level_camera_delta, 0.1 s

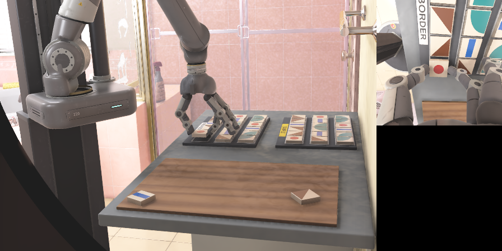R 16 422 1514, 2 100 -1, 96 -2 -28, 43, tips 0 -35 176, 30 105 171, 0 31 178, -30 105 171. Base. Camera 472, -1 26 96, 100 6 0

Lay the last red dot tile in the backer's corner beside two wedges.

R501502501500500500485t500505499i500500500m500493498r500501500 B500500500
